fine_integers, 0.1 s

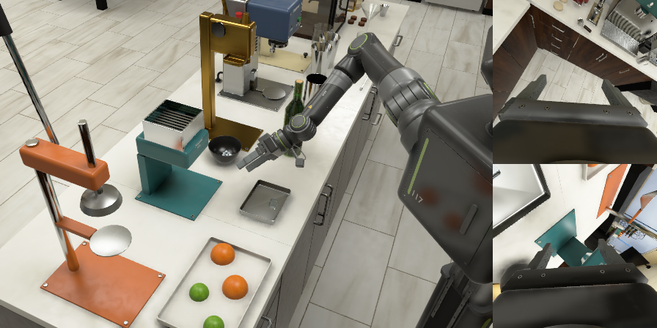R 368 -517 1055, 82 -7 -57, 51 52 68, 90. L 457 626 1476, 47 48 -74, 86 -45 25, 110. Camera 770 475 1972, -29 -71 -65, -94 35 3
36807,-51676,105478,11175,19149,4984,9028,45731,62631,147569,-23299,-15674,-10529,11000

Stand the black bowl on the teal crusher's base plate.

35854,-54131,104738,11884,18978,3860,5028,45725,62623,147572,-23298,-15678,-10542,11000
